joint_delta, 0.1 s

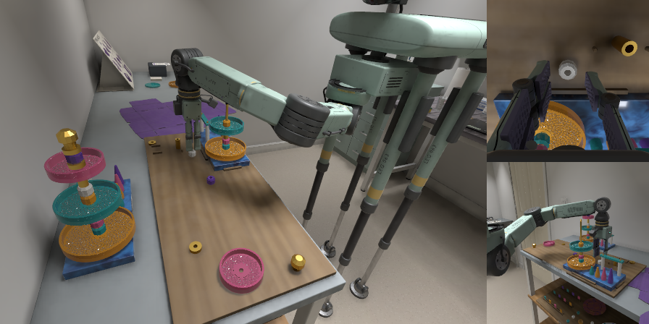R joints -38 103 79 100 75 98 114, 704 -122 68, 0 0 -100, 1 -100 0, 40. Torso joints 598. Base. Camera 836 596 450, -35 -77 -53, -93 37 7

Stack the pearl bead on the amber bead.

R499499501501502498500500 B500500500
